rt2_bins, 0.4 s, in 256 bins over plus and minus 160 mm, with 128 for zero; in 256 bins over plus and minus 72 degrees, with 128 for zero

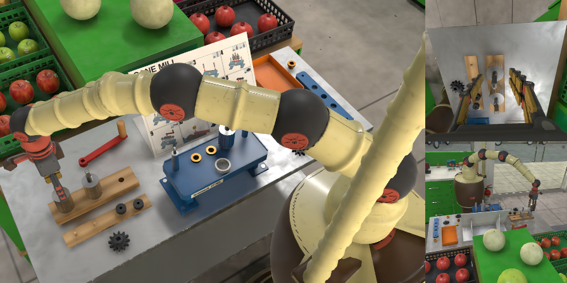R 597 558 134, 0 0 -100, 100 -4 0, 67. Base. Camera -171 591 1233, 48 -36 -80, -56 -83 3

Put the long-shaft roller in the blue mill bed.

0 125 129 96 128 128 128 126 128 128 128
